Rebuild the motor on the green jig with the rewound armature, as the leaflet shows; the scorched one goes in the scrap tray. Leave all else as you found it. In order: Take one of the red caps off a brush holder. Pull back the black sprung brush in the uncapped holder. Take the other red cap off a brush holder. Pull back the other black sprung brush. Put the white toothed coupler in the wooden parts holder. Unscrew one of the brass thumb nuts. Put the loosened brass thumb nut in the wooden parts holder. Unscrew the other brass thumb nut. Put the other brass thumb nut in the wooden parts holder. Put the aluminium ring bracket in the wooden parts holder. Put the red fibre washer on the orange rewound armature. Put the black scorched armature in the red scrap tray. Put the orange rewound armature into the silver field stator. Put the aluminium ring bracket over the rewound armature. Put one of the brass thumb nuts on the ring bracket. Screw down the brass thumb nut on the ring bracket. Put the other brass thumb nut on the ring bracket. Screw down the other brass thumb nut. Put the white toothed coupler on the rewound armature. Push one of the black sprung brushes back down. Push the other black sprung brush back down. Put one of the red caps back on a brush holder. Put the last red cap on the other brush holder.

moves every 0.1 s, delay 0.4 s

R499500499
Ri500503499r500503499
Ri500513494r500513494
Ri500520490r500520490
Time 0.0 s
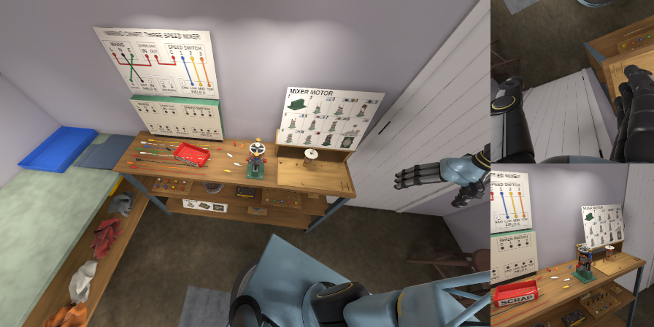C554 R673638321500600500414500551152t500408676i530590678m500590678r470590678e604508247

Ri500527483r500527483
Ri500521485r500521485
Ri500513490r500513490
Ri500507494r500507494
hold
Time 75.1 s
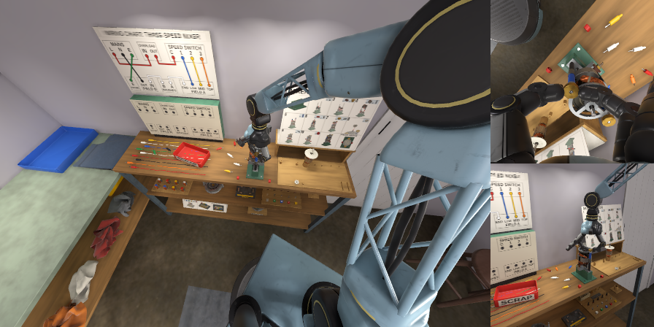C554 R514653375500600500439500579021t500476657i530624658m500520658r470624658e555515289

R499500499500454501500t500511496i500494504m500483493r500495504
R500501499500454501500t500507498i500496503m500489496r500497502
R500501499500454500500t500505498i500496503m500493497r500497502
R499501499500453500500t500503499i500495503m500495498
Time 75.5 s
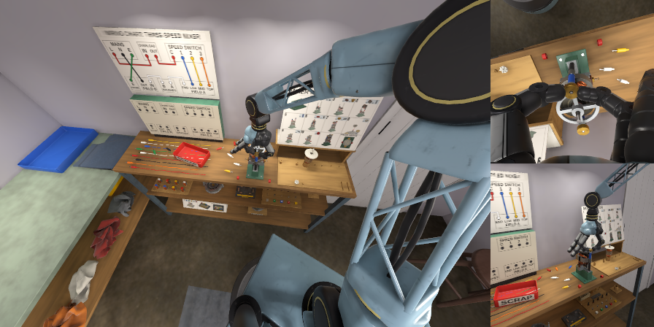C554 R514653374500600500405500530016t500478656i530613667m500517657r470612668e560516291

R499502499500452501500t500502499i500499500m500496498
R500502499500463501500t500502500i500503498m500497499r500503498
R500501499500482500500t500501500i500509494m500498499r500505496
Ri500511492r500508495
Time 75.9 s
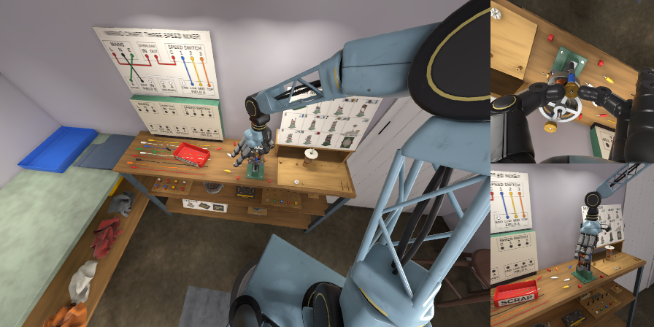C554 R514652374500600500404500470017t500478657i530608670m500518659r470607671e567518294

R499502499i500510493m500498500r500509494
Ri500510492r500510493
R499501499500502500500t500501500i500504497m500499500r500502499
R499501499500505500500t500500501i500496503m500499500r500494505
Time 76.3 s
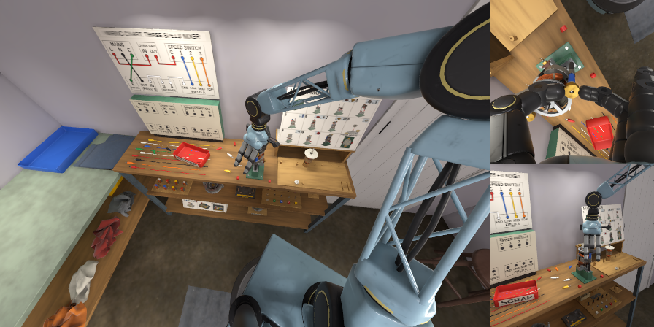C554 R514652374500600500432500427019t500477657i530605672m500519659r470607671e573520296

R499502499500516500500t500499500m500500499
R499502499500532500500t500499500m500501500
R499501499500544500500t500498500m500501500
R499500499500548499500m500502500
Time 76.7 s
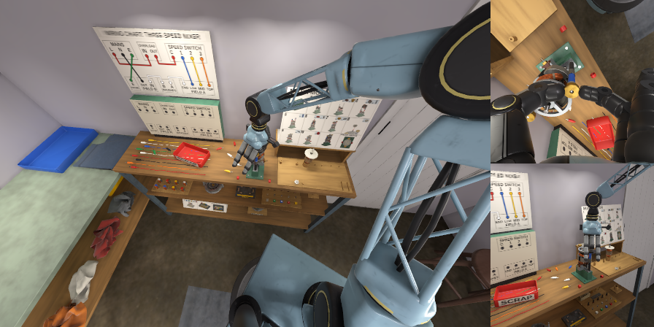C554 R514652374500600500431500428020t500477657i530611668m500520660r470615665e572520296

R500500499500548499500t500496500m500504500
R500500499500547500500t500496499
R500500499500546500500t500497500i500504498r500504498
R500500499500546499500t500499500i500510493r500508494
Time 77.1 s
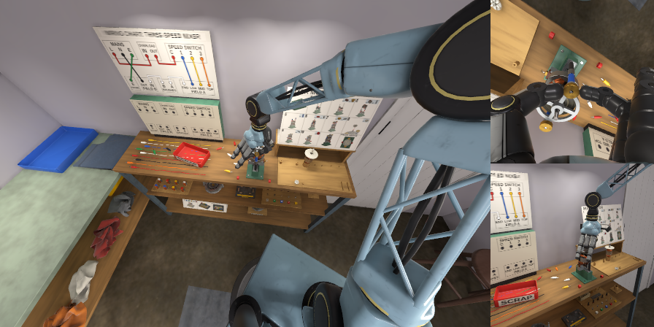C554 R514653374500600500408499462023t500475658i530607671m500521660r470608671e568518294

R500500500500546499500t500501500i500508494m500501500r500512491
R500500500501546500500i500512490r500511492
R501500499501538500500r500509492
R500500498500521500500i500509492r500505495
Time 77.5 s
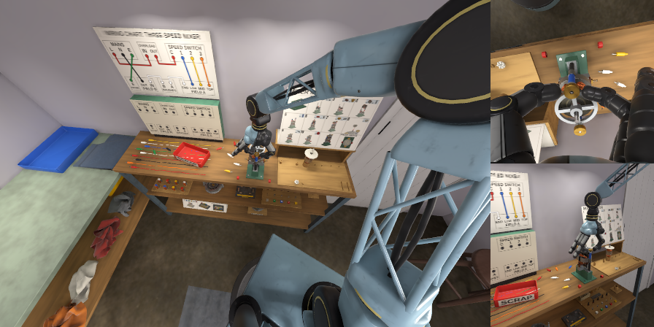C554 R514653374500600499408500539030t500471657i530609670m500525660r470609670e561516292

Ri500508493r500505496
R500501499
Ri500507494
Ri500503497r500504496
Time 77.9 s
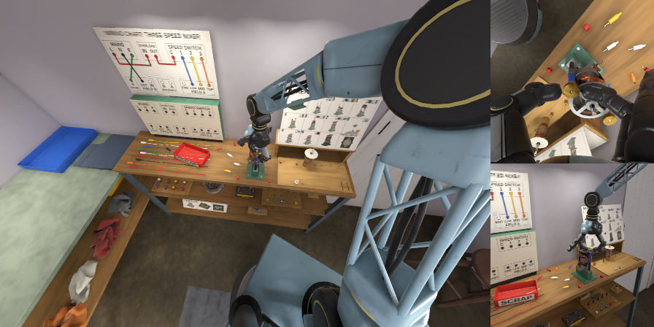C554 R514653375500600500446500584030t500472657i530616664m500525660r470619662e555515289

Rt500501500i500505495m500499500
R500500499500498500500t500504500m500496500
R500500499500496500500t500505500m500495500r500503497
R500501499500494500500t500504499i500504496m500493497r500502498
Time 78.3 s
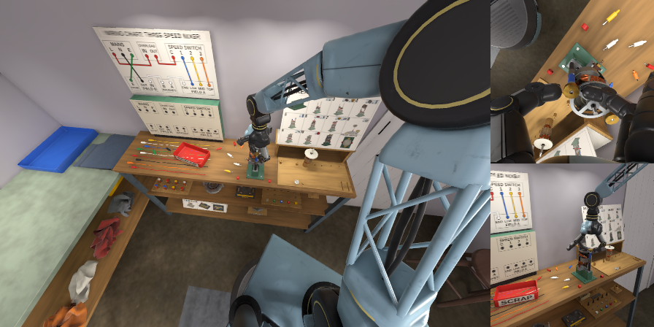C554 R514653375500600500448500585030t500472657i530620661m500525660r470622659e555515289

R499501499500491500500t500512494i500501499m500481489r500499500
R499501499500478500500t500517491i500498502m500474484r500496503
R499500498500463500500t500514493i500495504m500479488r500494504
R499499498501455500500t500513494i500494504m500481490r500495503
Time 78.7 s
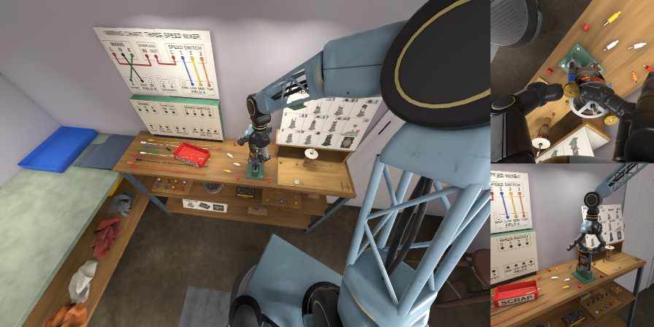C554 R514653375500600500445500583023t500476657i530619662m500521660r470621661e555515289

R499500499501454500500t500511496i500494504m500484493r500497502
R499500498500454500500t500508497i500494504m500488495
R499500498500454500500t500505498i500492505m500492497r500502499
R499501498500454501500t500503499m500495498
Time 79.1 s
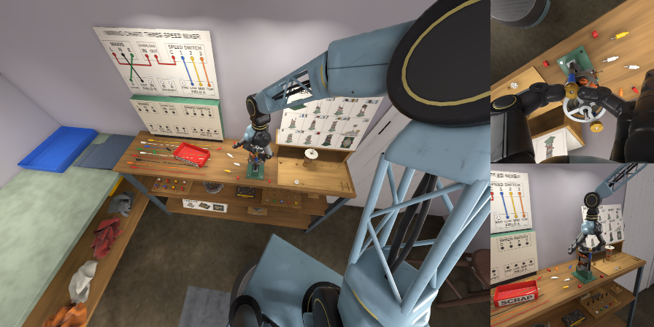C554 R514653374500600500416500555017t500478656i530615665m500518658r470610669e558515290

R499501498500453501500t500502499i500495503m500497499
R499501498500453500500t500502499i500497501m500498499
R499501498500455500500t500501500i500500499m500499500r500502498
R499501498500470500500i500502498m500499500r500504497
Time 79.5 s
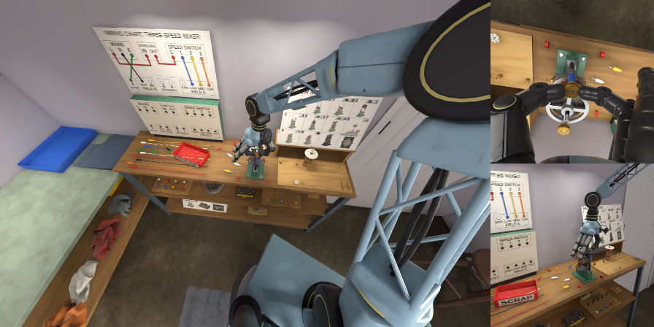C554 R514652374500600500401500489018t500478657i530606671m500519659r470606672e564517292

R500501499500488500500t500501500i500505497r500506495
Ri500507496m500499500r500503498
Ri500508495m500500499r500502498
Rt500501500i500508495m500501500r500502498
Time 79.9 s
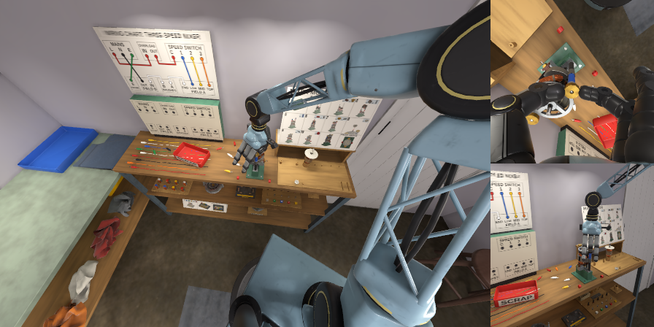C554 R514652374500600500429500430020t500477657i530602673m500520659r470608670e571519296

Ri500505497m500499500
R499501498500503500500t500501500i500499501m500499500r500501500
R499501498500508500500t500499500i500495503r500499501
R499501499500522500500i500495503m500501500
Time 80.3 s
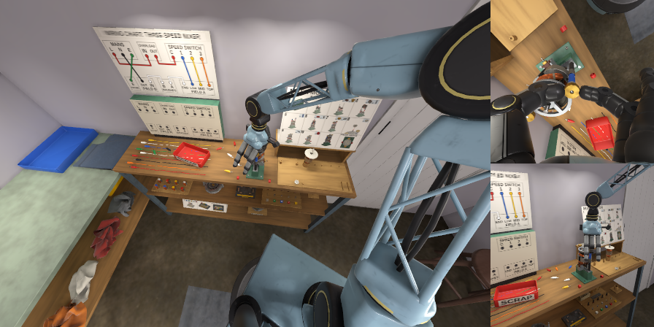C554 R514653374500600500432500427020t500477657i530610668m500520659r470612667e572520296

R499501499500538500500t500499500
R499500499501547499500t500499500m500502500
R500500499500548499500t500497500m500503500
R500500499500547500500t500496500m500503500
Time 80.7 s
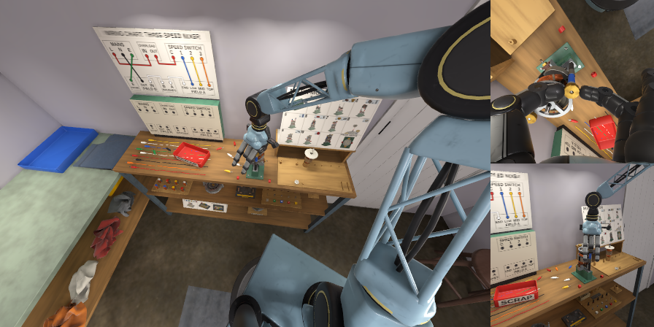C554 R514653374500600499425500433021t500476657i530610668m500520660r470613666e572519296

R500500500500547500500
R500500499500546499500t500499500i500507495m500502500r500506496
R500500500500546499500i500512492r500509493
R500500500501546500500i500512491r500508493
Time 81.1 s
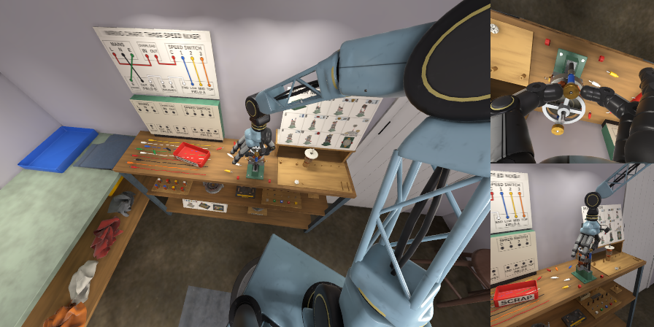C554 R514653374500600499400500495026t500474658i530609669m500523660r470612667e565517293

R500500499501545500500i500508493r500505496
R500500498500532500500i500504496r500503497
Ri500505496
R500501499500502500500r500505496
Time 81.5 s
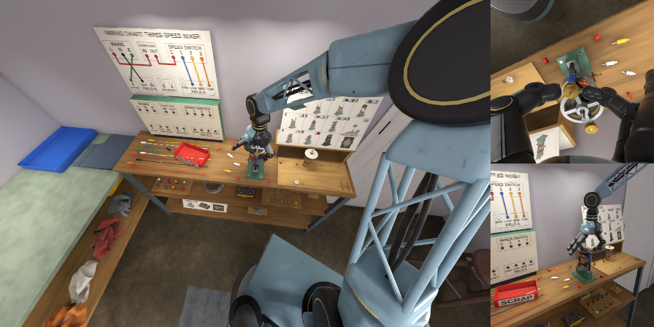C554 R514653375500600500420500560030t500472657i530618663m500525660r470619662e558516291

Ri500505496r500503497
Rr500507494
R500501499500498500500t500504500i500502498m500496500
R500501499500497500500t500505500m500495500
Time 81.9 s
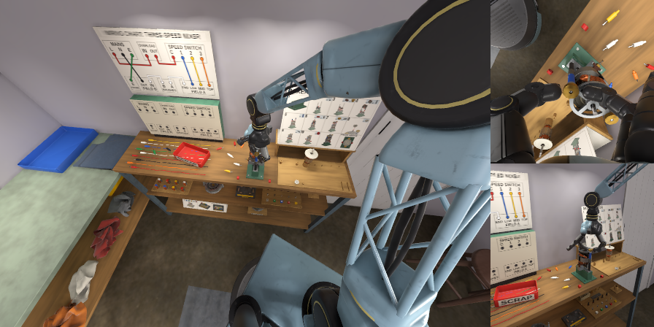C554 R514653375500600500448500585030t500472657i530620661m500525660r470617663e555515289

R500500499500494500500t500501500m500499500
R499500499500491500500t500507497i500497503m500489495r500499501
R499500499500480500500t500515493i500493506m500477487r500495504
R499501499500465500500t500520489i500493506m500471481r500491508
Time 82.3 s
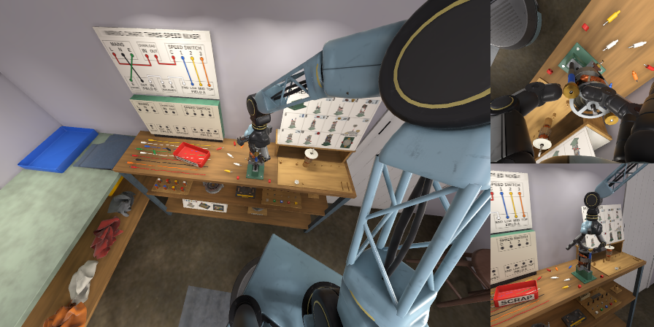C554 R514653375500600500446500584027t500474657i530624657m500524660r470623659e555515289

R499500499500456500500t500515492i500492506m500478487r500492506
R499500498501454500500t500513494i500492506m500481490r500492506
R499500498501453500500t500510496i500492506m500486494r500492506
R499500498500453500500t500507497i500492505m500490496r500492505
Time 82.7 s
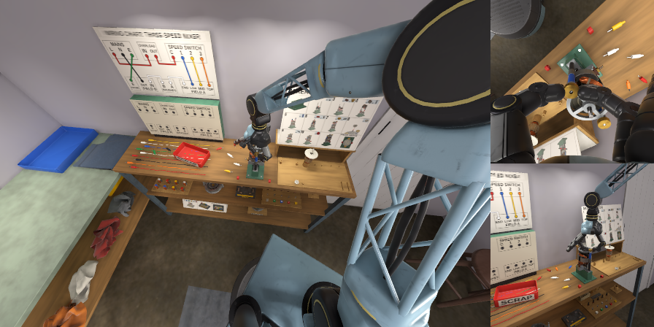C554 R514653375500600500428500570017t500478657i530620661m500518658r470621661e556515290

R499501498500454500500t500505498i500492505m500493497r500492505
R499501498500454501500t500503499i500493504m500495498r500494504
R499501498500453501500t500502499i500493504m500497499r500493504
R500502498500454500500t500502500i500496502m500498500r500497501
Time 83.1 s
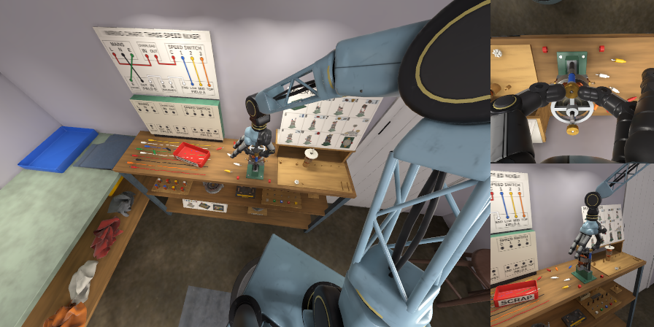C554 R514652374500600500400500508017t500478657i530611668m500518659r470611668e562516292

R500501498500468500500t500501500i500499500m500499500r500502498
R499501499500487500500i500504497m500499500r500504497
Ri500508495m500499500r500506496
Rt500501500i500509494m500499500r500507495
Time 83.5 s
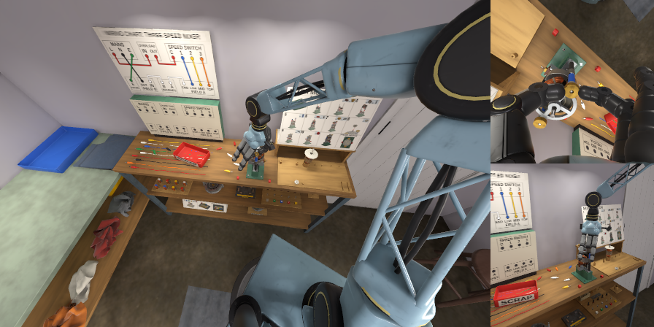C554 R514652374500600500419500442019t500477657i530602673m500519659r470602674e569518295

Ri500507496r500507496
R500501498500503500500t500501500i500500501m500499500r500501500
R499501498500507500500t500500499i500494504m500500499r500495503
R499501499500520500500t500499500i500493504m500501500
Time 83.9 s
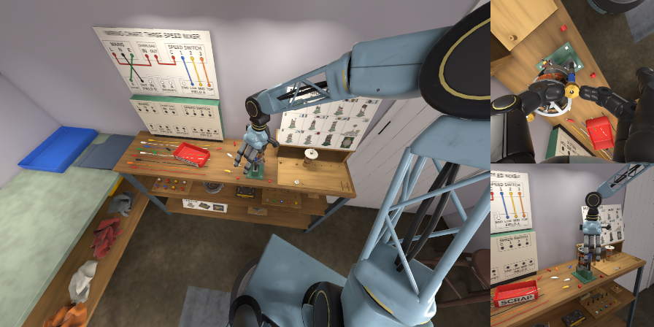C554 R514652374500600500432500427020t500477658i530605671m500520660r470605671e572520296

R499501499500537500500t500499500r500496502
R499501499500546499500t500499500m500502500
R500500499500548499500t500498500m500503500
R500500500500548500500t500496500m500504500
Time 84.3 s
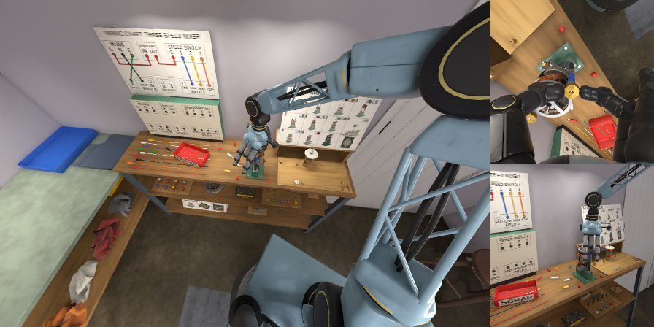C554 R514653374500600500426500433021t500476658i530606671m500520660r470607670e572519296

R500500499500547500500
R500500499500546499500t500498500i500510494r500509494
R500500499500546499500i500515490r500514491
R500500500500546500500i500515489r500515490
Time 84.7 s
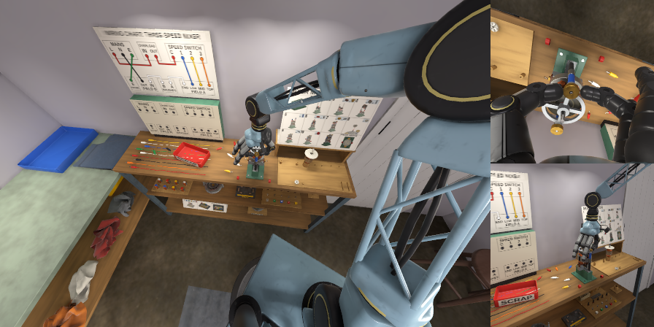C554 R514653374500600500400500494026t500474658i530604672m500523660r470605671e565517293

R500500499501545500500i500511492r500510493
R500500499500533499500t500501500i500507494r500505495
R500501499500515499500r500503497
Ri500502498r500503497
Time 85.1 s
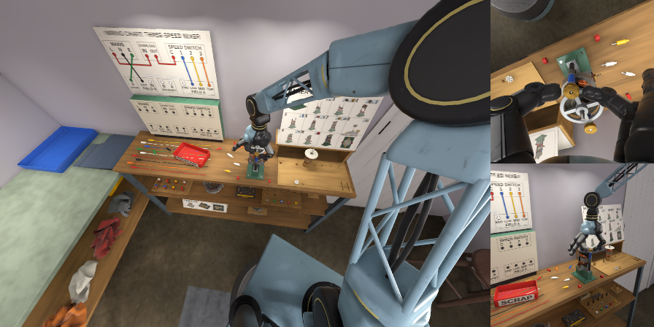C554 R514653374500600499419500559030t500472657i530615665m500525660r470616664e559516291

hold
R499500498
Rr500505496
hold
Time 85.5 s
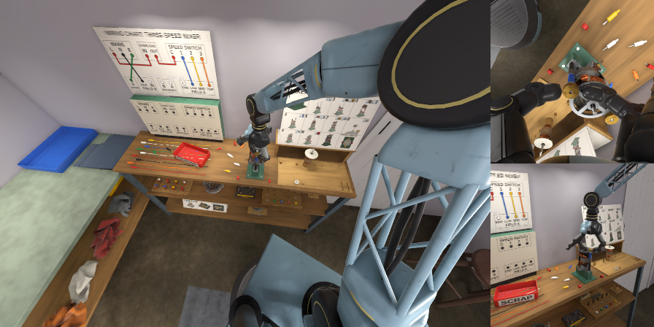C554 R514653375500600500448500586030t500472657i530623658m500525660r470621661e554515289

R499500498r500502498
hold
hold
hold
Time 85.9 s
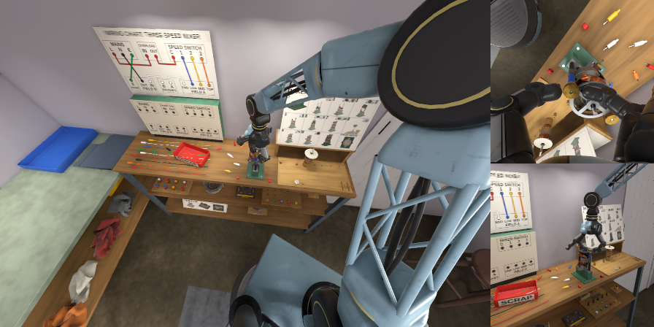C554 R514653375500600500448500585030t500472657i530624657m500525660r470624658e554515289

R500501499500498500500t500502500m500498500
R500500499500496500500t500505500m500495500
R500500499500493500500t500506498i500498502m500490496r500497503
R499500499500489500500t500500501i500501500m500499500r500499500
R499501499500475501500t500501499m500497499
